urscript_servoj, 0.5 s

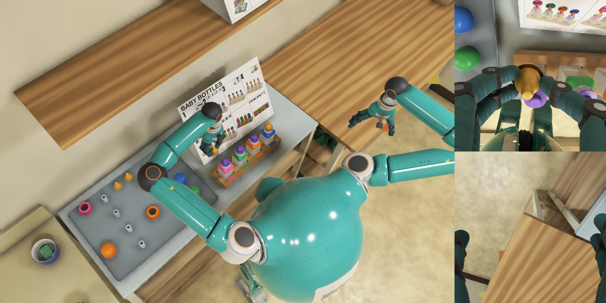R joints 84 146 -58 135 128 -96 -26, 150 -429 281, 0 -1 -100, 75 66 0, 126, tips 0 -75 146, 12 74 147, -12 74 147. L joints 102 51 -77 102 -76 88 -6, 426 90 179, -2 -1 -100, 20 -98 0, 20, tips 0 18 146, 12 -19 146, -12 -20 147. Torso joints 486. Base. Camera -221 445 1453, 41 -27 -87, -52 -85 2
servoj([1.4717, 2.5459, -1.0090, 2.3647, 2.2347, -1.6672, -0.4577]) # right
rq_move(0) # right
set_thumb([0.000, -0.075, 0.146]) # right
set_index([0.012, 0.074, 0.147]) # right
set_middle([-0.012, 0.074, 0.147]) # right
servoj([1.7829, 0.8943, -1.3506, 1.7810, -1.3216, 1.5353, -0.1131]) # left
rq_move(215) # left
set_thumb([0.000, 0.018, 0.146]) # left
set_index([0.012, -0.019, 0.146]) # left
set_middle([-0.012, -0.020, 0.147]) # left
set_torso([0.486])
set_base([0.000, 0.000, 0.0000])

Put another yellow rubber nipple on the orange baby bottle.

servoj([1.4729, 2.5468, -1.0089, 2.3647, 2.2360, -1.6672, -0.4580]) # right
servoj([1.8806, 0.5109, -1.3383, 1.5232, -1.3129, 1.5413, 0.0311]) # left
rq_move(246) # left
set_thumb([0.000, 0.012, 0.144]) # left
set_index([0.012, -0.015, 0.145]) # left
set_middle([-0.012, -0.015, 0.145]) # left
